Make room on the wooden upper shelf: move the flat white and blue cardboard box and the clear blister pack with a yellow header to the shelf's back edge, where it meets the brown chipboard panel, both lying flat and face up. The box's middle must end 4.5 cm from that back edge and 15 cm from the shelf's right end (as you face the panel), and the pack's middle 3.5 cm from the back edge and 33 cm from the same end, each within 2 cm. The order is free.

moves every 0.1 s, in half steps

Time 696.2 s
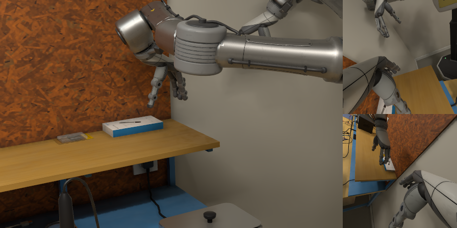C515 R561569665500600500404500530104t509490633i525612635m507613635r489613631e625519735 L498587631499600501433500426104t509511633i525387635m506388635r489387632e517538536

L515474461
L509484473
L505492486
hold
L503498497
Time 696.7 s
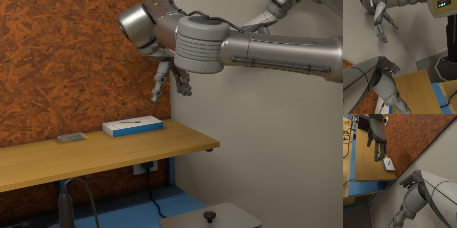C515 R560569665500600500404500530104t509490633i525612635m507613635r489613631e625519735 L500583625500600500433500426104t509511633i525387635m506388635r489387632e517536530

hold
hold
hold
hold
hold
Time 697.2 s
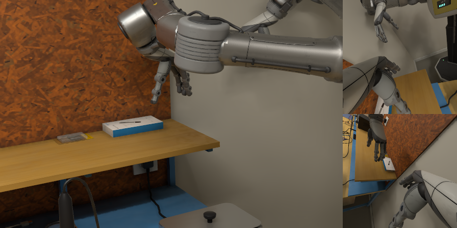C515 R560569665500600500404500530104t509490633i525612635m507613635r489613631e625519735 L500583625500600500433500426104t509511633i525387635m506388635r489387632e517536530

hold
hold
hold
hold
hold
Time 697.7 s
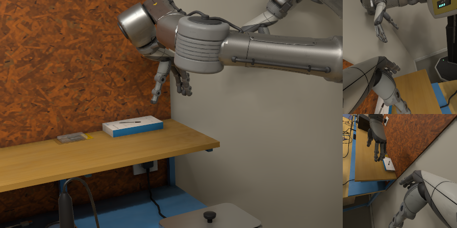C515 R560569665500600500404500530104t509490633i525612635m507613635r489613631e625519735 L500583625500600500433500426104t509511633i525387635m506388635r489387632e517536530

done
